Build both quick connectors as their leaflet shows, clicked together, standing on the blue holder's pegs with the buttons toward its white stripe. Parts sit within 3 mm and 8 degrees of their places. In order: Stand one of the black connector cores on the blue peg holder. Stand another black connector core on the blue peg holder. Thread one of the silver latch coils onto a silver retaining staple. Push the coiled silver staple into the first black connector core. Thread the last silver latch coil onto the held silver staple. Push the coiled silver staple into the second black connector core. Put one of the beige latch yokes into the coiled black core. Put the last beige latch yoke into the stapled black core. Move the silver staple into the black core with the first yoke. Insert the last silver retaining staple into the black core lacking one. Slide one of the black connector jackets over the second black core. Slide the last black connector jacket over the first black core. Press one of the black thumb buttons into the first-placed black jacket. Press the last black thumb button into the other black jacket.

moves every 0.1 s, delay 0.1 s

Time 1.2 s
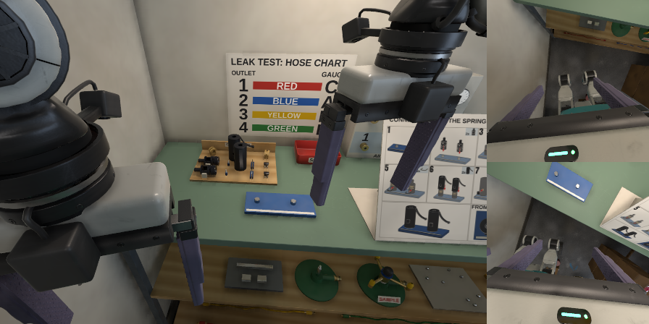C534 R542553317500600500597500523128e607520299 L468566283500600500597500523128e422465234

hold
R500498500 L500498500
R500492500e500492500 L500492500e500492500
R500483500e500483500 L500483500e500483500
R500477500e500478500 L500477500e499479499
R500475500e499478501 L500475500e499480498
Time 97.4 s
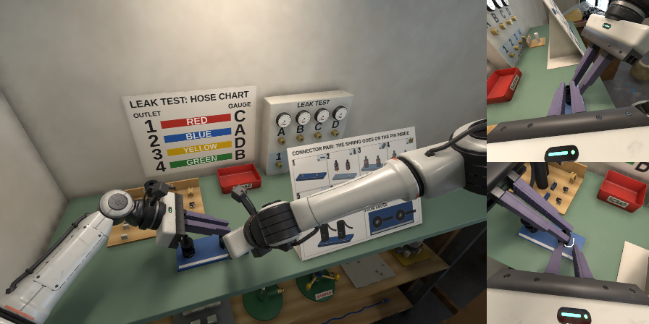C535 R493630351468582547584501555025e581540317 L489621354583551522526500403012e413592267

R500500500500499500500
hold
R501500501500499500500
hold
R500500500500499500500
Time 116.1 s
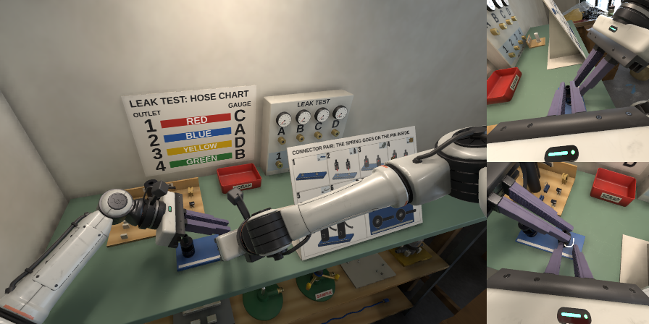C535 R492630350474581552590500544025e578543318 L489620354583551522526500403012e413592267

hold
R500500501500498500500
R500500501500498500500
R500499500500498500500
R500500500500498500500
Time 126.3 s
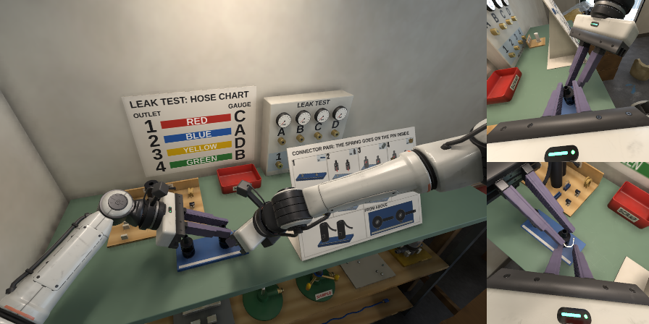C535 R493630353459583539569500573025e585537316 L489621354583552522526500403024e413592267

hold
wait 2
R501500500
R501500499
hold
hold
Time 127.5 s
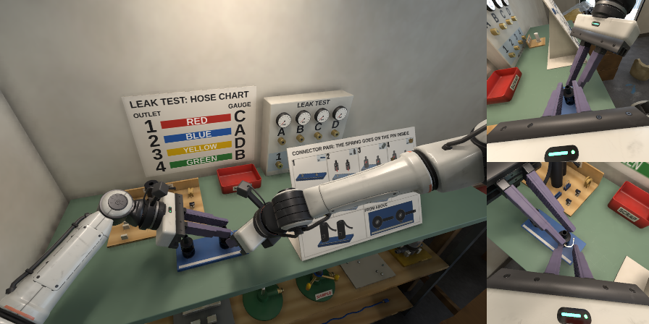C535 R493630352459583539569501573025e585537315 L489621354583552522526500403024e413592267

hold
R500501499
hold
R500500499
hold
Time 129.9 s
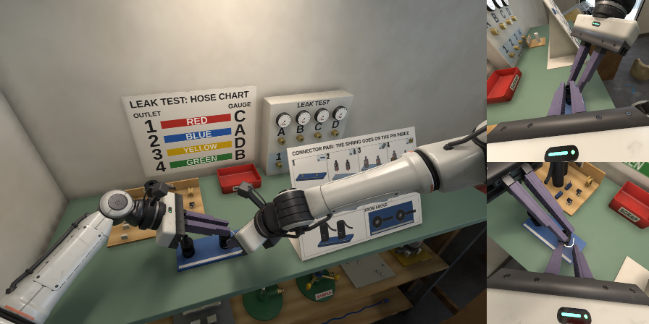C535 R493630352458583538567500574025e586537315 L489621354583552522526500403012e413592267

R500499502500497500500
R500499502500497500500
R500500501500497500500
R500501500500497500500
R500500500500498500500
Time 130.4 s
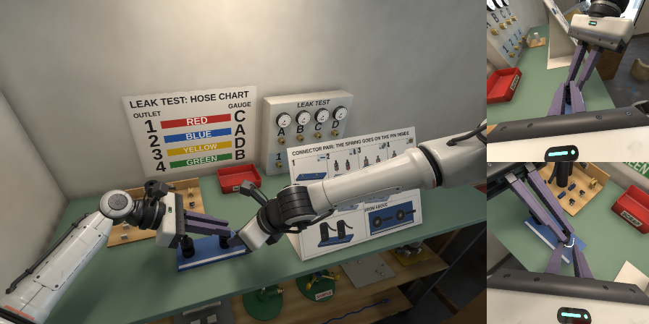C535 R493630353456583535562500578025e586535315 L489621354583552522526500403012e413592267

R500500501
R500500501
hold
R499500501
hold
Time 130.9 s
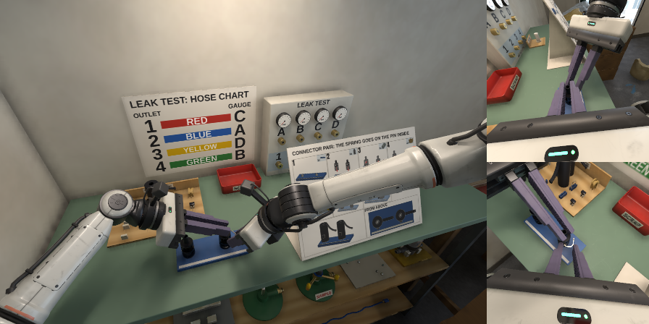C535 R493630353455583534561501579025e586535315 L489621354583552522526500403012e413592267

hold
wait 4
R500500501
hold
hold
R499499502
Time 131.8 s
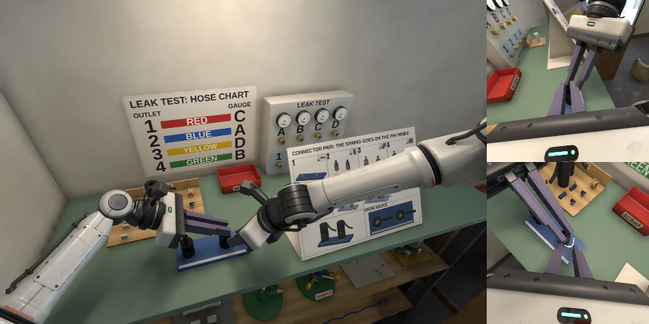C535 R493630353455583534561501579025e586535315 L489621354583552522526500403012e413592267

hold
hold
R499499503
hold
hold
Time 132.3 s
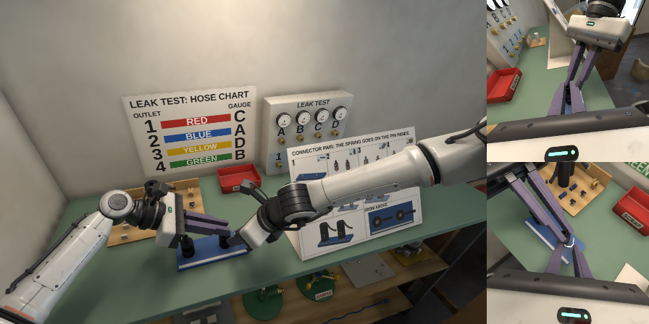C535 R493630354455583533561501580025e585535315 L489621354583552522526500403012e413592267

hold
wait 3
R499500502501500501500
R499500502501499501500
R499499502e501505500
Re504507499
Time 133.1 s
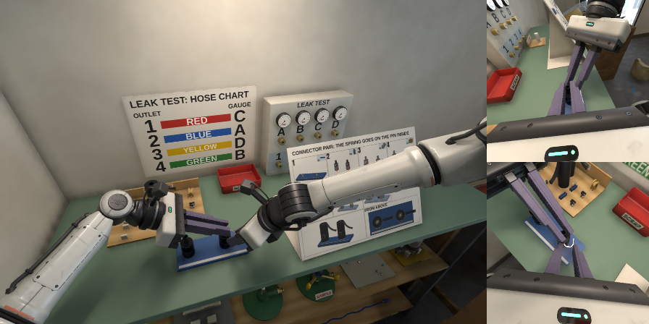C535 R493630354454582533560501580025e586535315 L489621354583552522526500403012e413592267

R498499502500500500500
R498499501500499500500
hold
hold
hold
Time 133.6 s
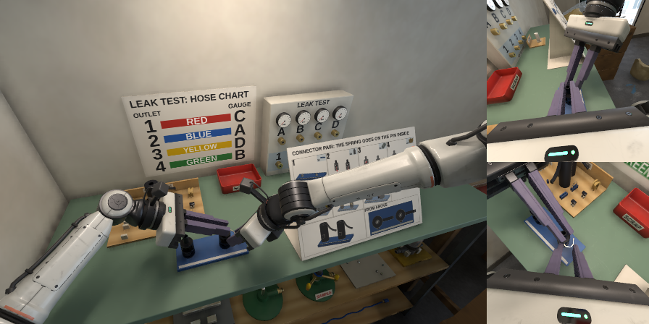C535 R493630354454583533559501581025e586536315 L489621354583552522526500403012e413592267

hold
hold
R499500501
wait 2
R499500500500501501500
R500500500
R500500500501501500500
hold
R500500499500501500500
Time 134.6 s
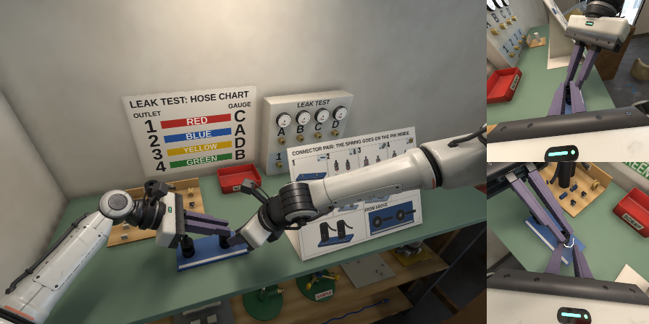C535 R493630354454582534560500580025e587537315 L489621354583552522526500403012e413592267

hold
hold
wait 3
R500500499
hold
R501500499
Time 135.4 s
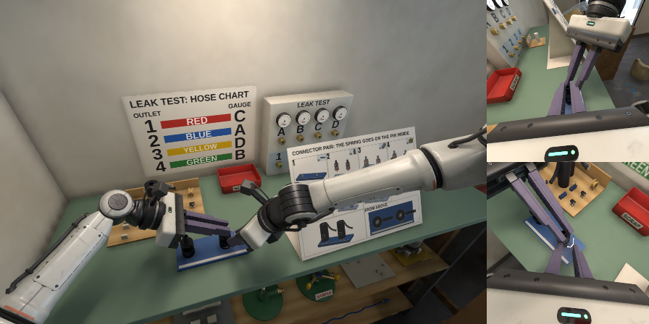C535 R493630353455582534561500580025e587537315 L489621354583552522526500403012e413592267

hold
R500500499
hold
hold
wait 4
R499500500
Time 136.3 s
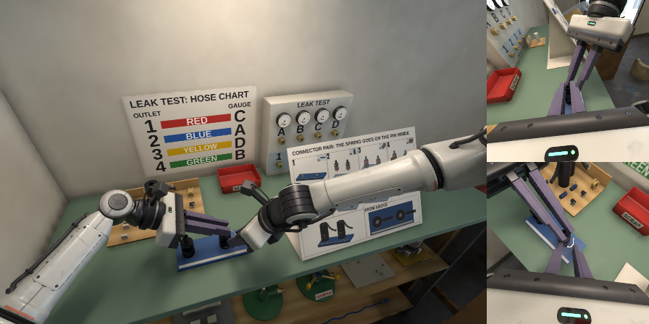C535 R493630353455582534561500580025e587537315 L489621354583552522526500403012e413592267

hold
R499500501
hold
hold
hold
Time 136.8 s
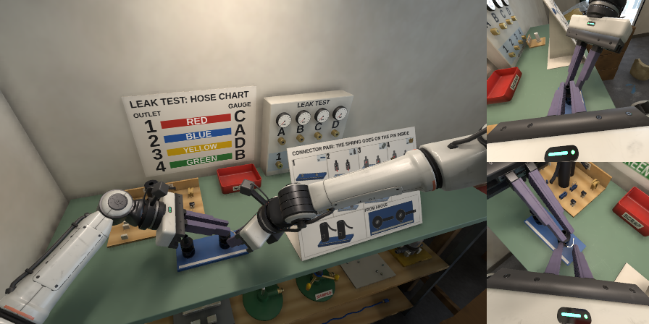C535 R493630353455582534560500580025e587537315 L489621354583552522526500403012e413592267

hold
hold
hold
hold
hold
hold
R499500501
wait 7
R499500501
hold
hold
hold
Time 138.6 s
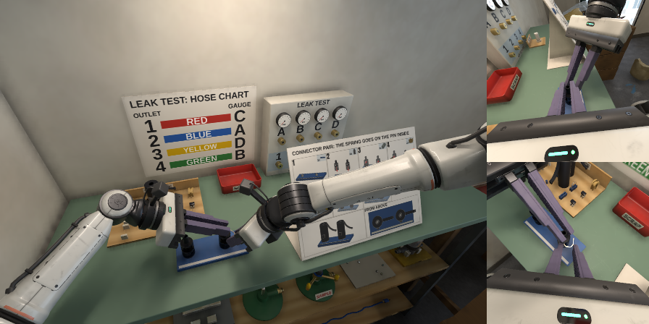C535 R493630354455583534560501580025e587537315 L489621354583552522526500403012e413592267

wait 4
R499499502
hold
hold
R499499503
hold
hold
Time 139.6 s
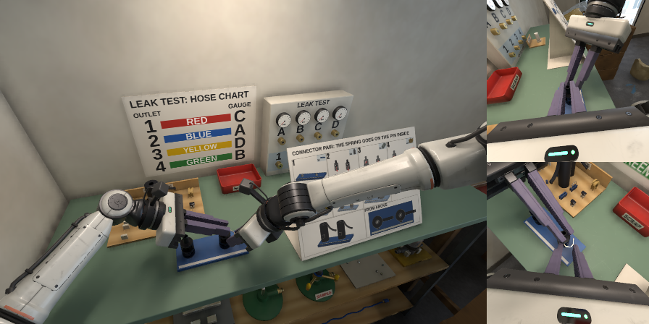C535 R493630354455583533560501580025e586537315 L489621354583552522526500403012e413592267

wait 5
R499499503501501502500
R499499502502501502500
R499499502502500502500
R499500502
R499500502501500502500
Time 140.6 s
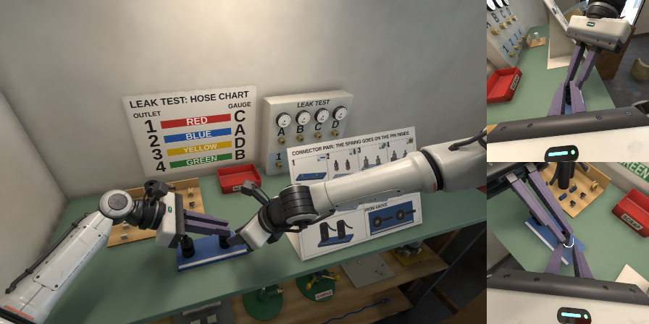C535 R493630354453581535560501580025e588538315 L489621354583552522526500403012e413592267

hold
R499500502502501502500
hold
R499500502501500502500
R499500502501500502500
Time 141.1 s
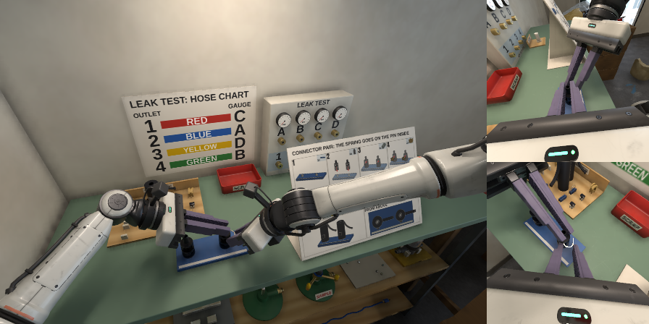C535 R493630354451579536560501580025e589540314 L489621354583552522526500403012e413592267

hold
R499500501501501501500
R499500501502500501500
R499500501502500502500
hold
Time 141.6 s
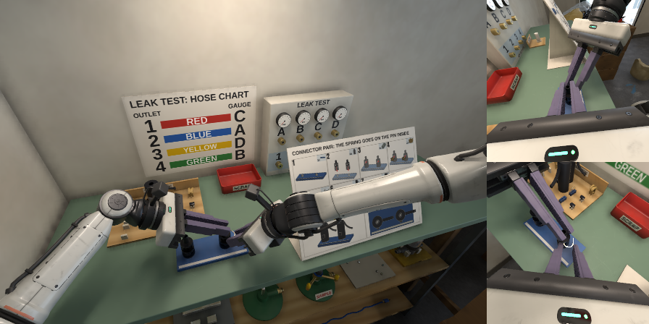C535 R493630354449578538560500580025e591542313 L489621354583552522526500403012e413592267

R499500501501500502500
hold
R499500501501500501500
R499500501501500501500
hold
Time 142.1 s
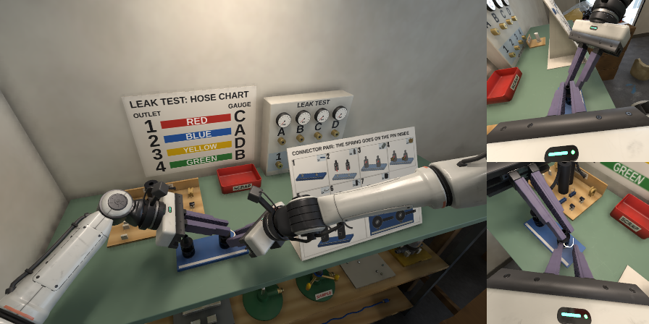C535 R493631354448576539560500580025e592544312 L489621354583552522526500403012e413592267

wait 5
R500500500500500500500
R500500499499500499500
R501500499
R501499499499500499500
R501499499499500498500
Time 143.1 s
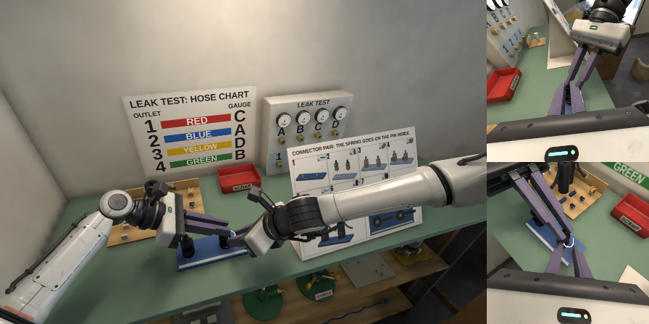C535 R493631354448577538560501580025e592543313 L489621354583552522526500403012e413592267

R500500499
hold
hold
hold
hold
L500500500500503500500
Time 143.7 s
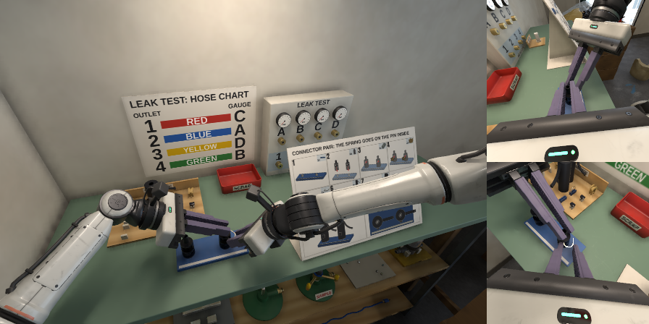C535 R493630353450578538560500580025e591542313 L489621354583552522526500403012e413592267

L500500500500506500500
L501500500500506500500
L501500500500505500500
L501500499500504500500
hold
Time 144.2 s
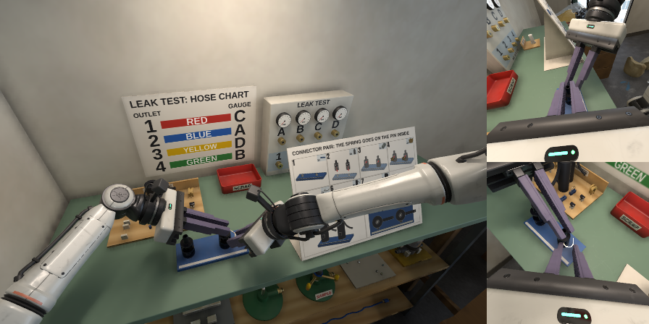C535 R493631353450578538560500580025e591542313 L489621354584552515517500402012e416589271

hold
L500500500
hold
hold
R499500499500503500500
R499500499499506500500
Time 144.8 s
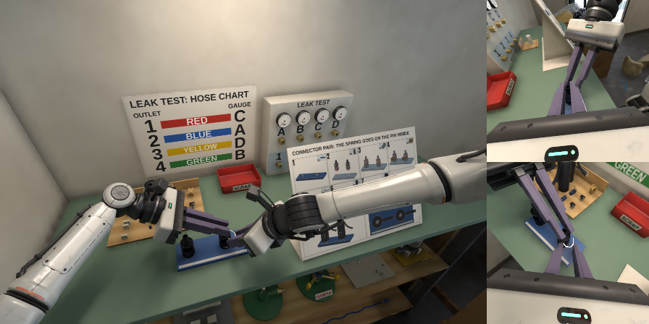C535 R493631353450578538560500580025e591542313 L489621354585552513516500401012e416588272

R499500498499507500500
R500500498500507500500
R500500498500507500500
R500499499500507499500
R499499498500507499500
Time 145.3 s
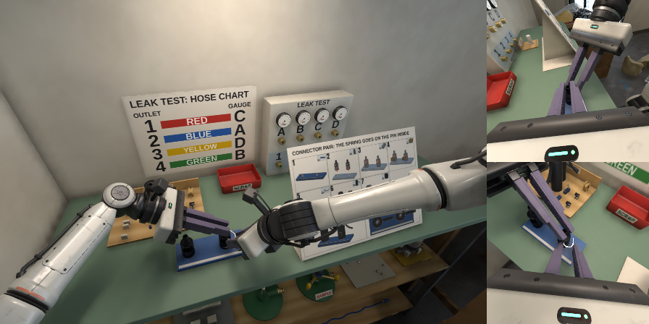C535 R493630352456578544571501570025e590546314 L489621354585552513516500401012e416588272

R499500498499507500500
R500500499499507500500
R500500499500507500500
R499500498500507500500
R499500498500507500500
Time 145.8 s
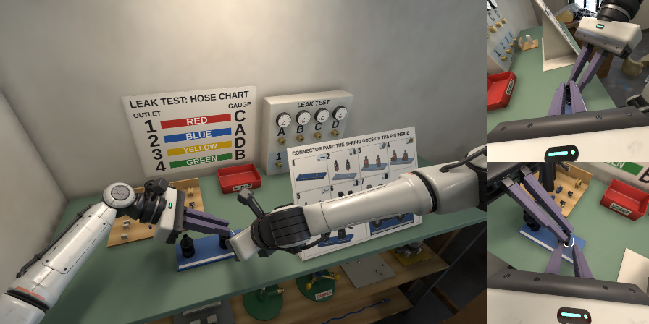C535 R493630352462579548579501561025e587548314 L489621354585552513516500401012e416588272

R499500499501507500500
R499500499500508500500
R499500499500508500500
R499500499500507500500
R499500499500507500500
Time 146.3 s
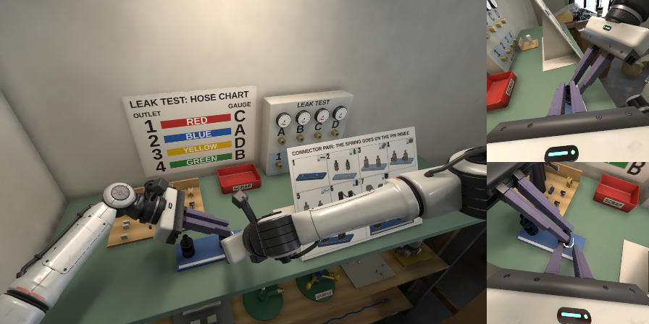C535 R492630351469579553587501549025e583550316 L489621354585552513516500401012e416588272

R499500498500506500500
R499500499500505500500
R499501500500503500500
R500501501500502499500
R500500501
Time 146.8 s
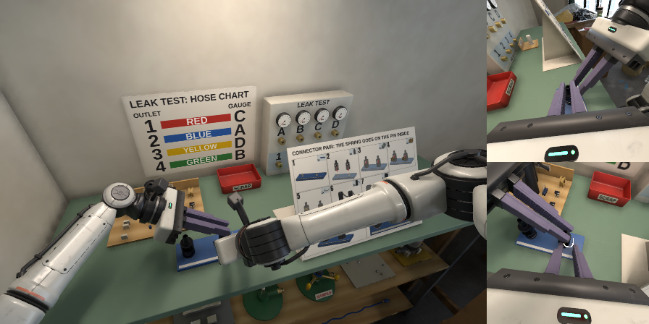C535 R491630350475579556592501540025e579552317 L489621354585552513516500401012e416588272

hold
hold
hold
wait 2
R500500499
hold
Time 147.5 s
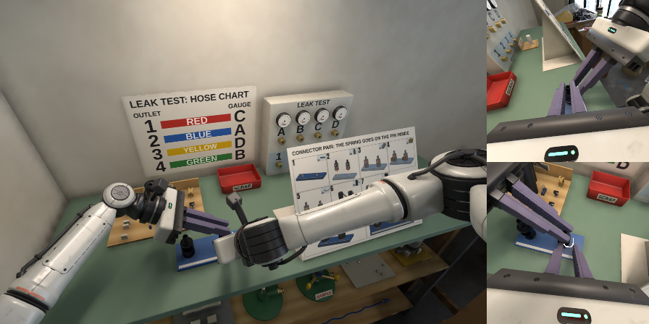C535 R491630351476579556592500539025e578552317 L489621354585552513516500401012e416588272

R500500498500500501500
hold
R500500499501500500500
R501500499
R501500498
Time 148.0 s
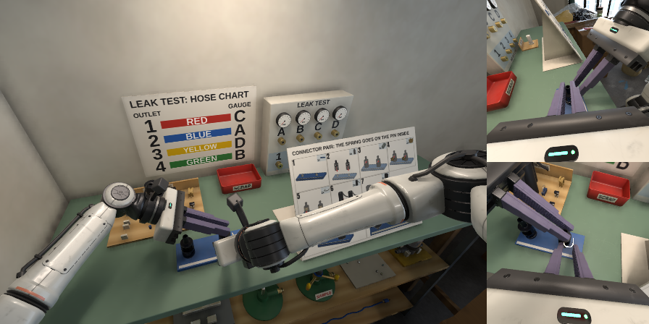C535 R491630350475578557592500539025e579552317 L489621354585552513516500401012e416588272

R501500498
R501500496
R502500494
R502500492
R502500491
